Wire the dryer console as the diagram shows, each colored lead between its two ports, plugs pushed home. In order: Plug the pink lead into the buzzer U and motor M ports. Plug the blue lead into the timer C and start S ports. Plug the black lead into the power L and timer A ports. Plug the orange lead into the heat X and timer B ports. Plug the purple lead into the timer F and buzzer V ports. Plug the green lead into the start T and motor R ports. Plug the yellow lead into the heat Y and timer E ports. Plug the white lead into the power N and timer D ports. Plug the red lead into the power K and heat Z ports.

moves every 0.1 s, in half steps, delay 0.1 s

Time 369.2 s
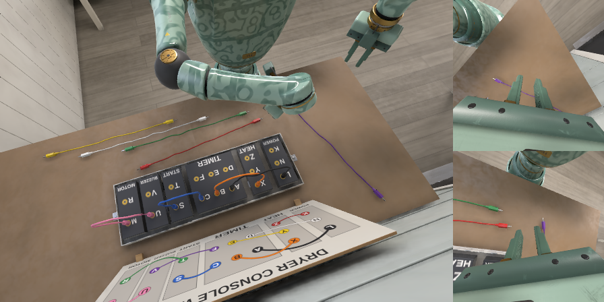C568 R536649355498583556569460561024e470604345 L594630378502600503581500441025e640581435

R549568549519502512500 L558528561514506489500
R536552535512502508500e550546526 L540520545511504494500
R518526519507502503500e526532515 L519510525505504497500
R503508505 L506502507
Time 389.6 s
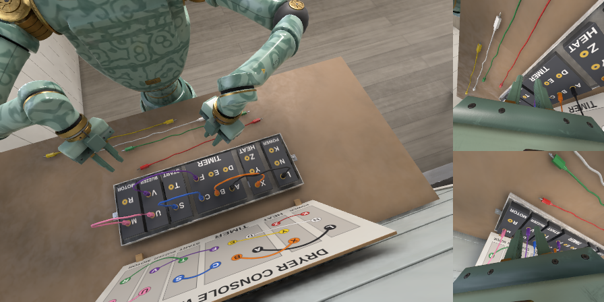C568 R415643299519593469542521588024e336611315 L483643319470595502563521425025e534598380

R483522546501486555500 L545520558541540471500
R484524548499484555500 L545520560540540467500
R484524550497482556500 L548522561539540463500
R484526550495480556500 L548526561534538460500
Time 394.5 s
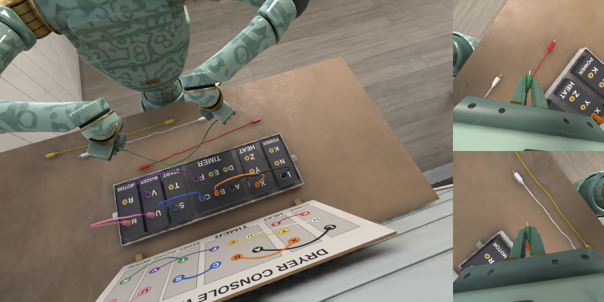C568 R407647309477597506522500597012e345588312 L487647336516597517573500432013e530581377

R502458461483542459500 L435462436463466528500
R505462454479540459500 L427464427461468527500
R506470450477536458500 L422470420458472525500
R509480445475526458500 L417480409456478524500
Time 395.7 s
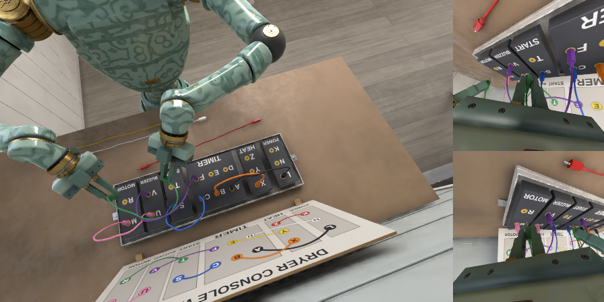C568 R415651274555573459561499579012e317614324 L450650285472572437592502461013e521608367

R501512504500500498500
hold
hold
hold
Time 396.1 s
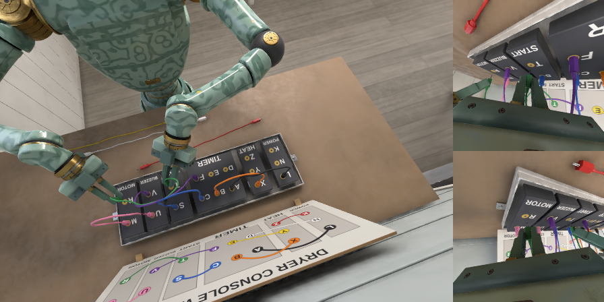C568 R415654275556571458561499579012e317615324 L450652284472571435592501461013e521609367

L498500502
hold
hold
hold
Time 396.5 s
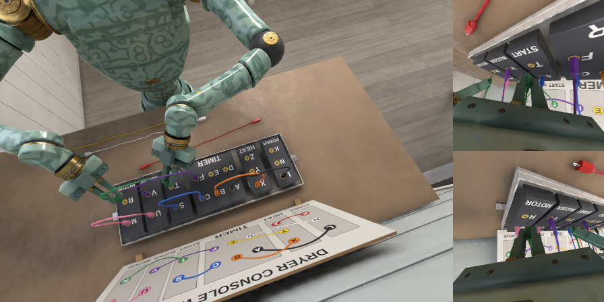C568 R415654275556572458561499580012e317615324 L449652285472571435592501461013e521609367

hold
hold
hold
R498510500 L500508500
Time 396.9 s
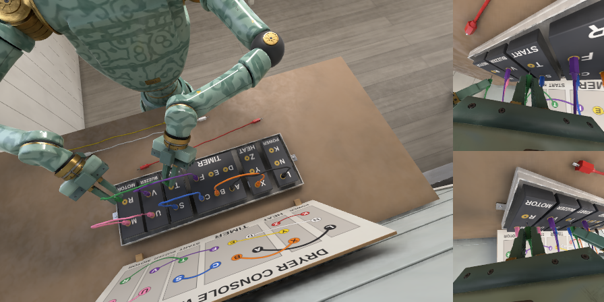C568 R416654275556572458561499580012e317615324 L449652285472571435592501461013e521609367

R498520498498500502500 L500518498
R500522498 L500522500
R500520500 L500520502
R498512502 L500512502
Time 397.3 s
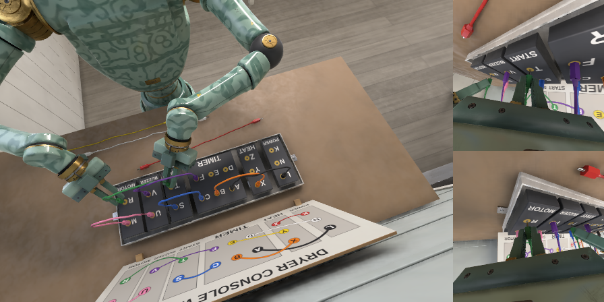C568 R415657274555572458561500580012e317617324 L449656284472571435592501461013e520612367

hold
hold
hold
hold
R498510500 L500512502
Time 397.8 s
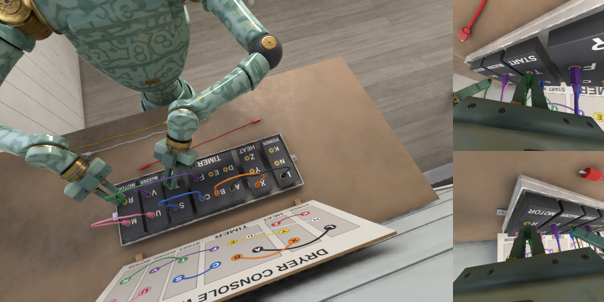C568 R415658274556571457561500580012e317618325 L450657284471570435592501461013e520613367

R498512500 L500520502
R498514500 L500526502504500499500
R498514500 L500532502
R498514500 L500526502
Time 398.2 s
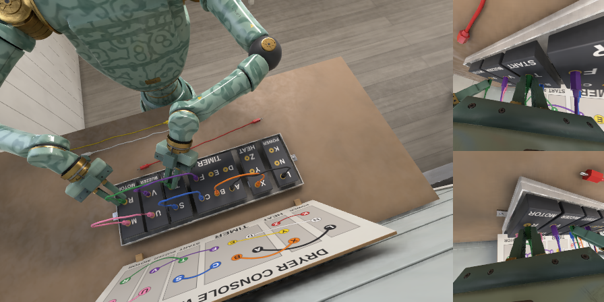C568 R415659274556571457561501579012e317618325 L449659284471569434592501461013e520614368

hold
hold
R500514500 L500524502
R500524500 L500516502506500499500
R500532500505500505500 L500506502
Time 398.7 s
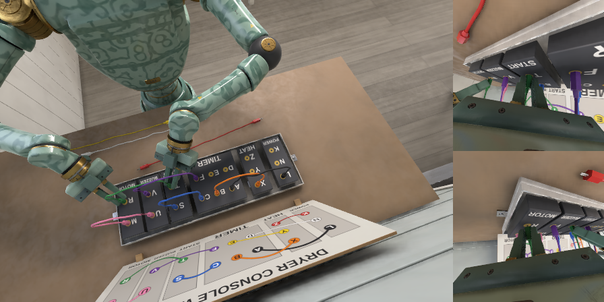C568 R415659274556570456561501579012e317619325 L449659284471569434592501461013e520614368

R498528500 L500504502504500499500
R498524500
hold
hold
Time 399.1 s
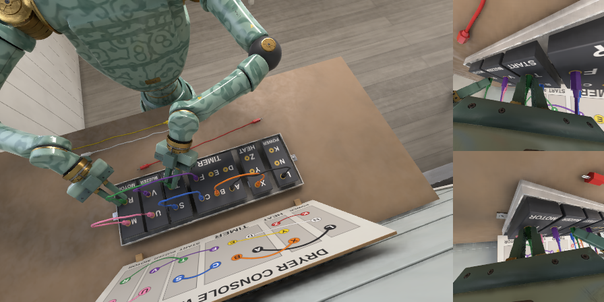C568 R415661274556570457561500579012e317619325 L449659284471570434592501461013e520614368

hold
R498510500503500504500 L500500502e502488498
R498498500 L500498502
R498496500
hold
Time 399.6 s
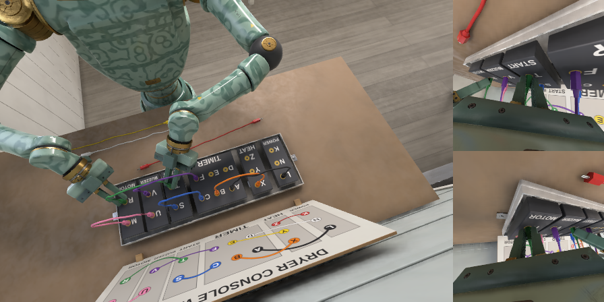C568 R415661274556571458561500580012e317619325 L449659284471570435592501461013e520613367

hold
hold
L500496502
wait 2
R498496500500500500512 L500498502500500500513
hold
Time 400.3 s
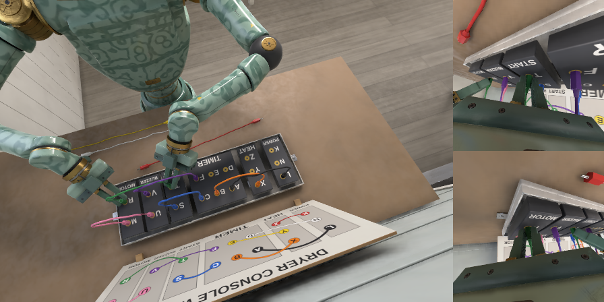C568 R415661274555572458560500580013e318619325 L449659284471570435592501461017e520613367

hold
R500500502
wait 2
R492474510 L505474513
R479448519502496502500 L512448526504500497500
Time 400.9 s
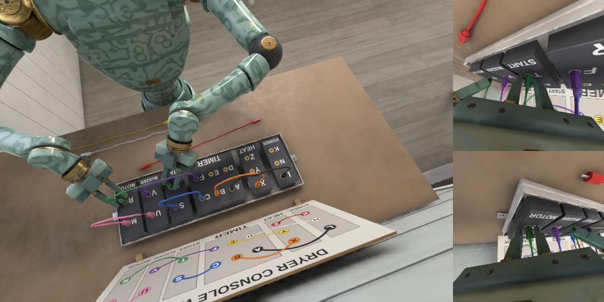C568 R415660275555572458560500580024e316617325 L450658285471571435592501461026e521612368

R461432531513482512500 L520434545512502489500
R447432540525466521500 L525436560523506481500
R442444543531456528500 L522450565528508476500
R438458544531452530500 L516466566529508471500
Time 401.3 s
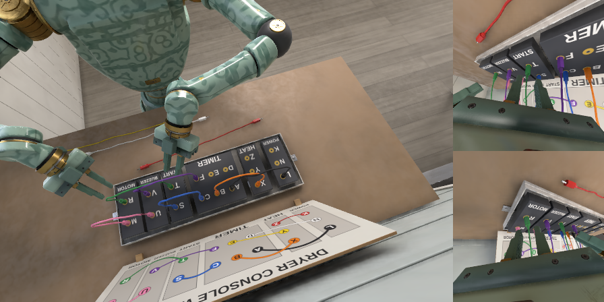C568 R407647280554580472550497587024e312608326 L453646293476578442591498459026e525601369

R433478541531452532500 L504484567528508469500
R429496540530454537500 L491498565528510468500
R426510538527454541500 L483510565527512466500
R423518535525454542500 L479518566527512464500
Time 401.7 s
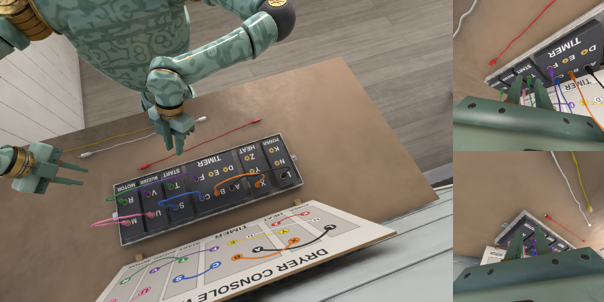C568 R391642290532594511515483597024e314599323 L454642309494593463585486450026e519585366

R420522535522456544500 L476522569527514462500
R420524535518458547500 L476522569524514460500
R418524536515458550500 L476522569522516459500
R416524536511458553500 L476522570522518459500
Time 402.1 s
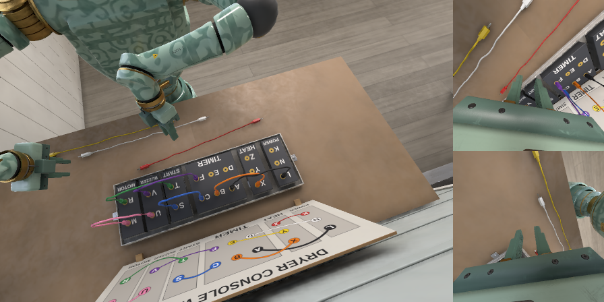C568 R373647297492595530491469595024e317595321 L448647324519596480573473438026e502575358

R414528539507460554500e511466496 L474524571520520457500
R414530539503462553500e510458498 L474528571518522457500
R410538539497462554500e512466498 L473536573517524455500
R412544537493462553500e511490496 L474542571517524455500
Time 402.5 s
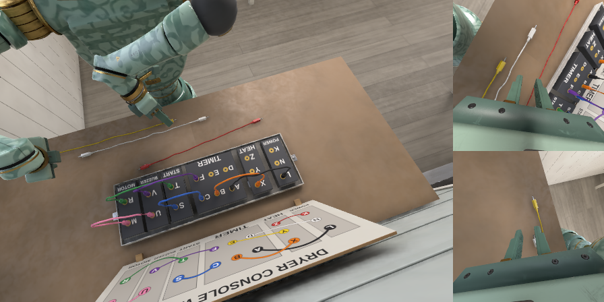C568 R357652304454585526479461589024e319590321 L443652338543589487554463424026e485572354

R427540532491470543500e505506497 L477540558513520465500
R448532523490480531500 L484532542509514474500e426528497
R474518512493490516500 L493516524505508487500e465524497
R493506504499496506500
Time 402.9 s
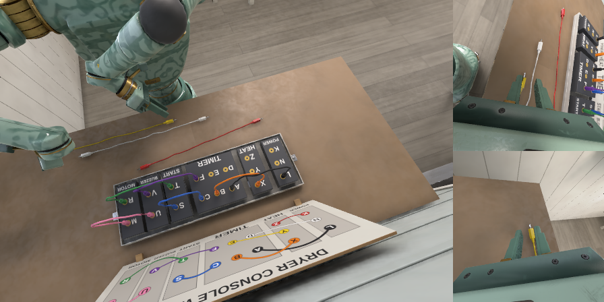C568 R341661311425566507472459587024e320589321 L439661351565575487531459414026e461576352

R500498500
R500498502500500500500
hold
hold
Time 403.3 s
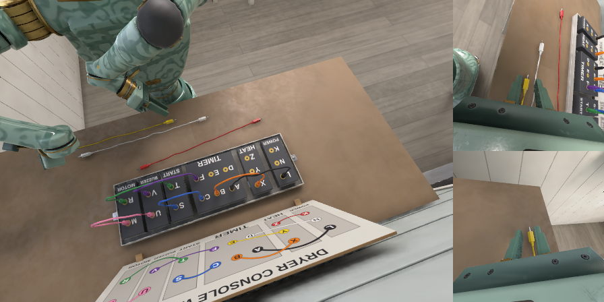C568 R340662311424564506472459586024e320590320 L438661352566574487529460413026e460577352

L500500500
hold
hold
R497508507478502490500 L501510494520500508500e542536487
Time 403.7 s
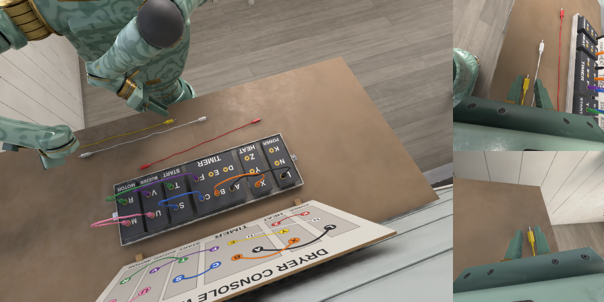C568 R340662311424564506472458586024e320590320 L438661351566574487529460413026e460577352

R495518513457502482500 L501522485540500516500e573570478
R495524517450500484500 L506528482548500516500e566574484
R495526515452500488500 L505530485548502514500
R496528511470500492500 L502530489530502508500
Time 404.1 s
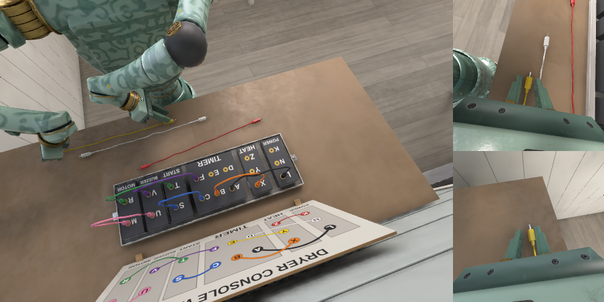C568 R339667314432571482469494595024e312594325 L439667348556581514531495405026e473591349

R497532507487500497500 L500532498511500502500
R498520502 L500520502502500500500
hold
hold
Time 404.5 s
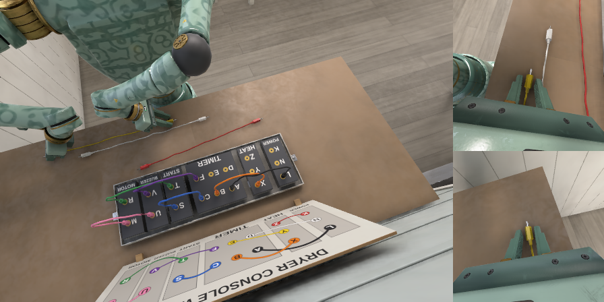C568 R338671315433570478469500595024e312597325 L439671347556581518531500405026e473595349

R500502500
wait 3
R500502500500500500476 L500506500498500502475
hold
hold
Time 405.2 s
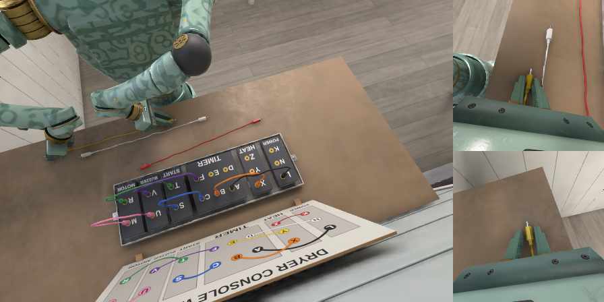C568 R338671315432570478469500595013e312597325 L439671347555581518531500405013e473595349

L502506500500500500500
hold
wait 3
R527474494503510487500 L517478494494488511500
R557444490507520474500 L534448487490474522500
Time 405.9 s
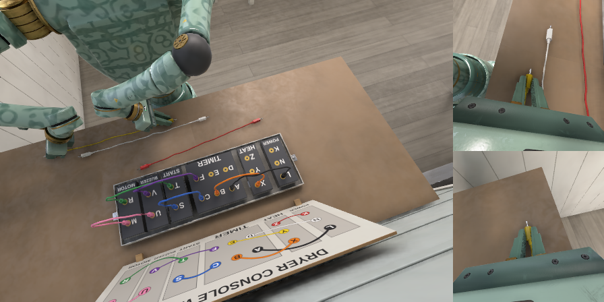C568 R340669315434573480472500596012e313595324 L440669347552583519535500406013e477594349

R586426492508528468500 L549430481486462532500
R603428493507530464500 L557430480483458534500e633464539
R616438488506532460500 L562438475478456533500e638480555
R622450487503532458500 L566452472476456532500
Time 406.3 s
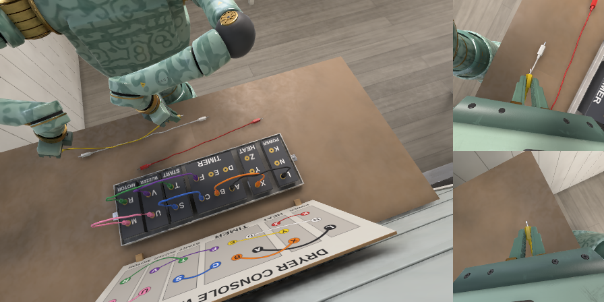C568 R362654312454589497494500600012e318585322 L452654342524595518561500421013e505586357

R626456488499532457500 L570458471473456528500
R624458488498532460500 L568460473473458526500
R624460488496530460500 L566460474470458523500
R626460488491530459500 L568462471468460521500
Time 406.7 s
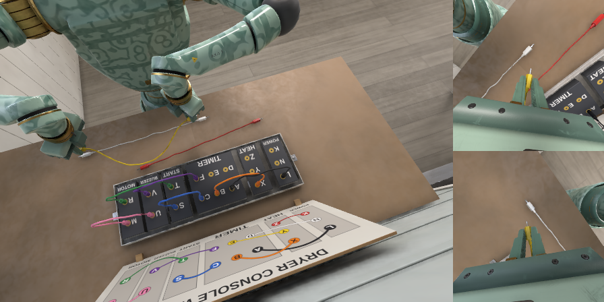C568 R389645310482598504518500598012e328581318 L468645335500600500584501445013e529586375

R628462487489530459500 L569464467465462520500
R628468487488528462500 L569468467466464515500
R630474487486524464500e559510481 L570474463466470513500
R630480487487518466500 L569480459468476511500
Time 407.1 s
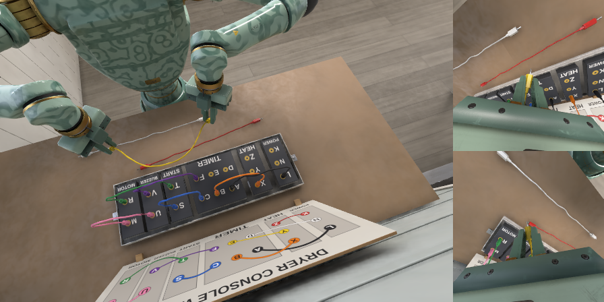C568 R418638307510599496538500592012e340581315 L483638327490596473595501470013e541590392

R630490487485512468500 L568486455469482509500
R632496488486508472500 L567492451471488506500
R633502490486504472500 L567500449473494506500
R632508488486502472500 L566504445473498506500
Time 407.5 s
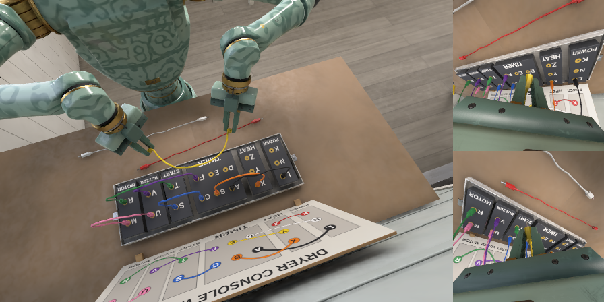C568 R443636305528595487544500590012e353583312 L497636318489588454598501479013e545594401

R632512486486500472500 L565508441471500506500
R625520482486500472500 L561516440469500507500
R606546469480500465500 L542542436463500508500
R580570461477500460500 L521566434457500509500
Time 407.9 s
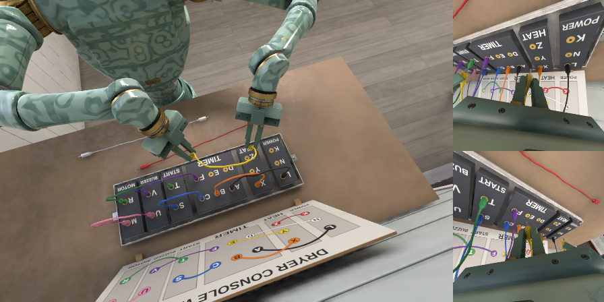C568 R474642300550583476545500590012e373595313 L512641303484572433598502479013e547603408

R545570470483500467500 L505566454465500507500
R518552488490500480500 L498550480480500504500
R502528500 L495526497492500502500
hold
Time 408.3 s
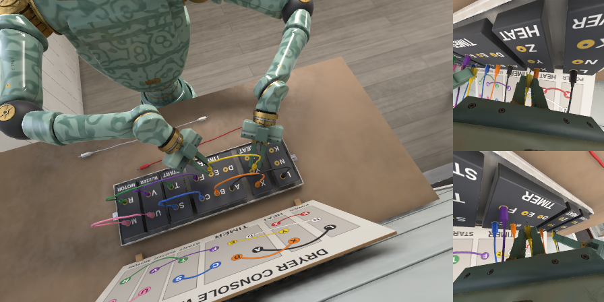C568 R480653296563571469545500589012e373608313 L513652297483559421598501479013e546612409

L496502501
hold
R500500500
hold
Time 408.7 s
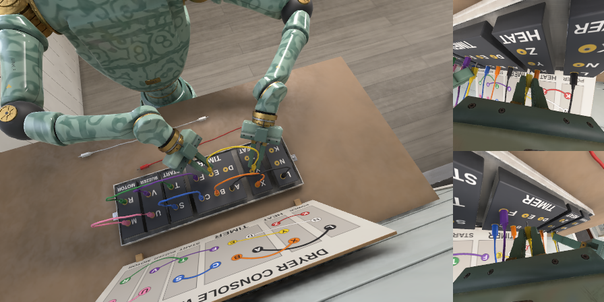C568 R480653296563571469545500589012e373609314 L513652297482559421598501479013e546612409

hold
hold
hold
hold
R498498500
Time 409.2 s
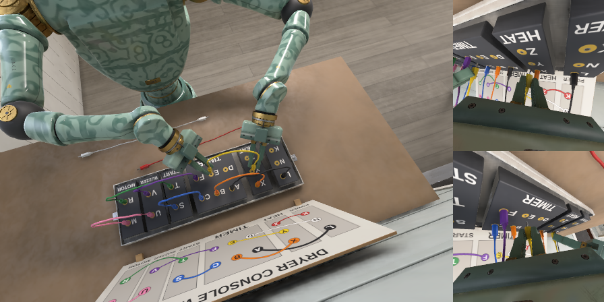C568 R480653296563572469545500589012e373609314 L513652297482559421598501479013e546612408

hold
hold
hold
R500510498 L500508500498500498500
R500522498 L498516498
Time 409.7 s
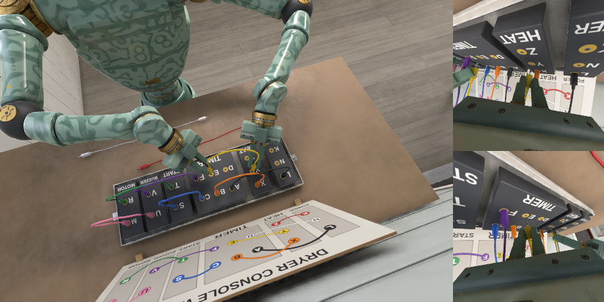C568 R480653296563571469545500589012e373609313 L513652297483559421598501479013e546612408

R498526500 L498520498
R498522502 L498518500
R498512502 L498512502
hold
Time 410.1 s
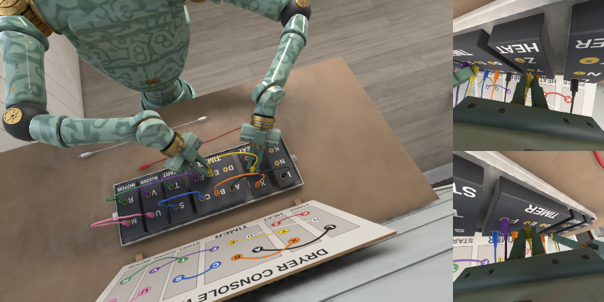C568 R480658296563571469545500590012e373612314 L513656296483558420598500479013e546614408

hold
hold
hold
hold
R498506500 L500512502
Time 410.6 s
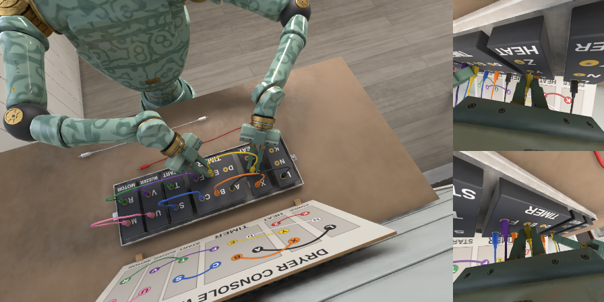C568 R480658296563571469545500590012e373612314 L513656296483558420598500479013e546614408

R498510500 L500520502
R498512498 L500526500
R498514498 L500532500506500499500
L500528500
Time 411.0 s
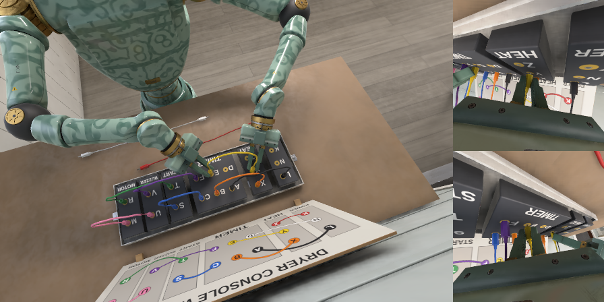C568 R480659296564570469545500590012e373613314 L513658296483557420598500479013e545616408

hold
hold
R500514498
R500522498 L500514502506500499500
R500530498503500505500 L500504502504502499500
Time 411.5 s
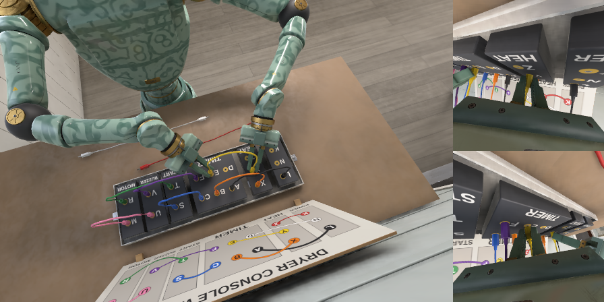C568 R480660296564570469545500590012e373614314 L513658296483557419598500479013e545616408

R500526498 L498502500
R498524498 L498502500
hold
L498502500502500502500
hold
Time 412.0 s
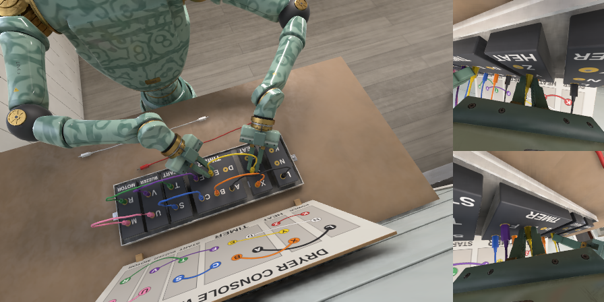C568 R480660296564570469544500590012e373614314 L513658296483557420598500479013e545615408

hold
R498510498501500504500 L498500502
R498500498 L500496502
R498498498
hold
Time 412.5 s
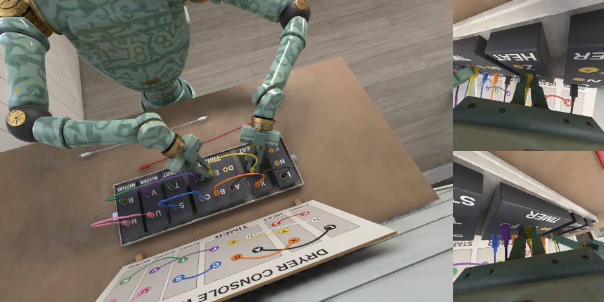C568 R480660296563571469544500590012e373614314 L513658296482558420598501479013e545615408

hold
hold
L498496502
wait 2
R498498500500500500512 L498496502500500500512
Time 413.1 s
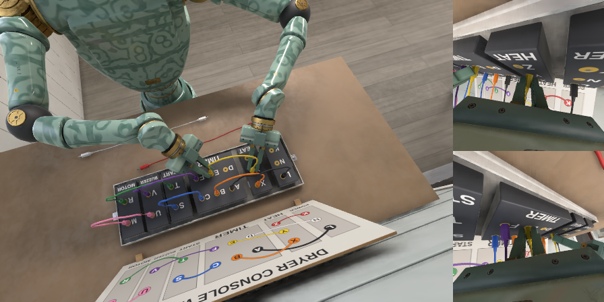C568 R480660296563571469544500590012e373613314 L513658296482558421598501479013e545615408

hold
hold
hold
hold
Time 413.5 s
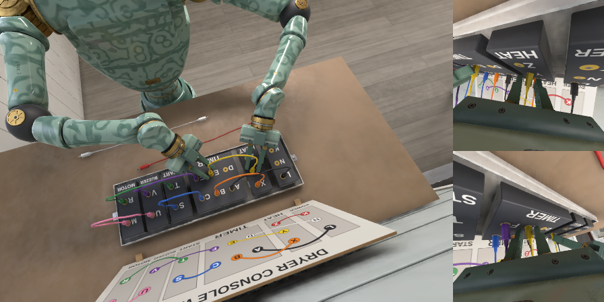C568 R480660296563571469544500590024e373613314 L513658296482558420598501479025e545615408

R500498500
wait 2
L500500500
R493486504e495484495 L502488508
R484462510 L505466522
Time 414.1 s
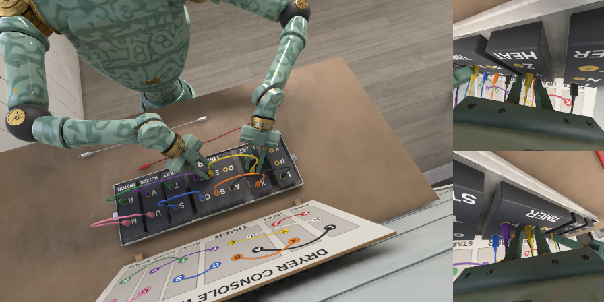C568 R479659296563571469544500590024e372612314 L513657297482558421598501479025e546614409

R467442517506490509500 L508446539509500494500
R447430528517474521500 L512434557526502486500
R431434531523464530500 L508440566537506480500
R421446531526458535500 L498456568542508477500
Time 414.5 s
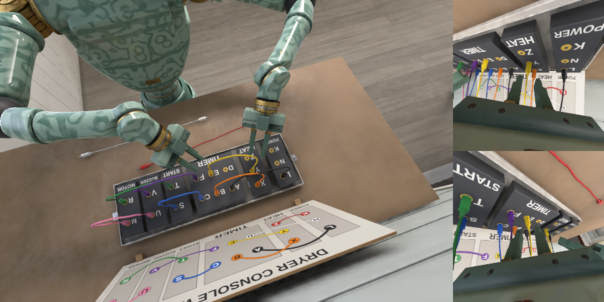C568 R469646301556582486530496595024e365599311 L515644308487571431597496477025e548605414

R410466527527456539500 L483474565543510472500e499456478
R398490521527456541500 L464492561544510468500
R385506518526456544500 L449506558544512464500
R377518516522456546500 L440516556541514463500
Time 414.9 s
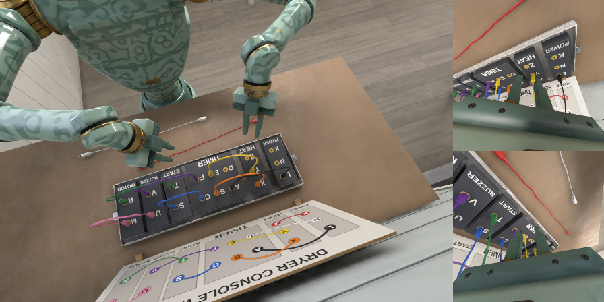C568 R447642305528594517501482598024e360592311 L508642322501591458593483466025e547597406

R372524513519458549500 L436522554539516461500
R372524513515460552500 L434522555538518457500
R370524513511462553500 L432522555538518455500
R368524512507462554500 L430522556535520454500
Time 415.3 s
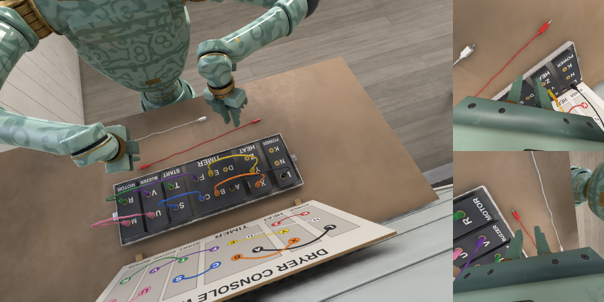C568 R419647308486595529481468593024e357588311 L493647334526595483579468448025e537589385

R366528512503464554500 L430524558535524452500
R368530514499466553500 L432526557533524452500
R368534514495468552500 L434532557529526453500
R370542513490472551500 L436538554527528453500
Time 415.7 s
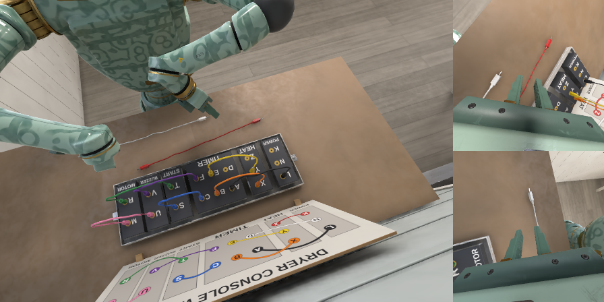C568 R390654310444581519472460587024e353585312 L478654346558581496554459426025e511579362

R390540511489476543500 L444536546522524459500
R416534508491480533500 L456532536516518470500
R446524505494488522500 L472522524510512481500
hold
